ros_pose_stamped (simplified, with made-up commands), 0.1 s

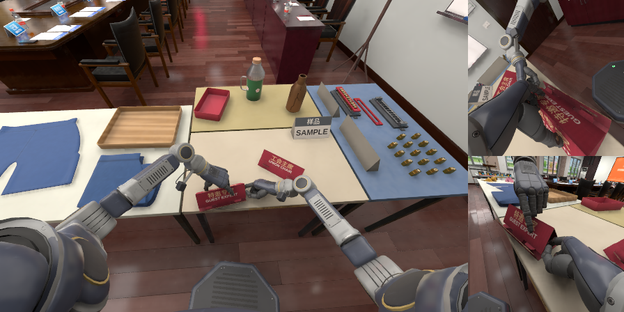R 422 -40 0, -32 44 -84, 70 71 11, 0, tips 32 78 95, 25 105 123, 5 40 64, -10 38 58, -22 37 55. L 423 91 55, 0 -5 -100, 12 99 -5, 67, tips 17 11 123, 15 -98 126, 7 -43 74, -10 -40 66, -22 -39 59. Base. Camera 106 7 710, 61 5 -79, 9 -100 0
right_pose: {position: {x: 0.4222, y: -0.0396, z: -0.0003}, orientation: {x: -0.350, y: -0.893, z: -0.153, w: 0.238}}
right_gripper: {position: 0.0000}
right_thumb: {thumb_x: 0.0323, thumb_y: 0.0779, thumb_z: 0.0945}
right_index: {index_x: 0.0250, index_y: 0.1046, index_z: 0.1232}
right_middle: {middle_x: 0.0054, middle_y: 0.0403, middle_z: 0.0641}
right_ring: {ring_x: -0.0100, ring_y: 0.0381, ring_z: 0.0584}
right_little: {little_x: -0.0218, little_y: 0.0373, little_z: 0.0545}
left_pose: {position: {x: 0.4232, y: 0.0906, z: 0.0550}, orientation: {x: -0.061, y: -0.998, z: 0.023, w: 0.001}}
left_gripper: {position: 0.0669}
left_thumb: {thumb_x: 0.0168, thumb_y: 0.0112, thumb_z: 0.1227}
left_index: {index_x: 0.0148, index_y: -0.0984, index_z: 0.1255}
left_middle: {middle_x: 0.0066, middle_y: -0.0429, middle_z: 0.0745}
left_ring: {ring_x: -0.0100, ring_y: -0.0399, ring_z: 0.0659}
left_little: {little_x: -0.0217, little_y: -0.0388, little_z: 0.0592}
base: {forward: 0.0000, left: 0.0000, turn_left: 0.000}

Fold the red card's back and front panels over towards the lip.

right_pose: {position: {x: 0.4173, y: -0.0394, z: 0.0108}, orientation: {x: -0.354, y: -0.893, z: -0.137, w: 0.241}}
right_thumb: {thumb_x: 0.0329, thumb_y: 0.0778, thumb_z: 0.0943}
right_index: {index_x: 0.0210, index_y: 0.0916, index_z: 0.1262}
right_middle: {middle_x: 0.0054, middle_y: 0.0402, middle_z: 0.0642}
right_ring: {ring_x: -0.0101, ring_y: 0.0382, ring_z: 0.0583}
right_little: {little_x: -0.0217, little_y: 0.0375, little_z: 0.0550}
left_pose: {position: {x: 0.4215, y: 0.0899, z: 0.0523}, orientation: {x: -0.083, y: -0.996, z: 0.037, w: 0.004}}
left_gripper: {position: 0.0632}
left_thumb: {thumb_x: 0.0201, thumb_y: 0.0078, thumb_z: 0.1231}
left_index: {index_x: 0.0140, index_y: -0.0968, index_z: 0.1258}
left_middle: {middle_x: 0.0056, middle_y: -0.0432, middle_z: 0.0746}
left_little: {little_x: -0.0215, little_y: -0.0388, little_z: 0.0591}
base: {forward: -0.0001, left: -0.0001, turn_left: 0.000}
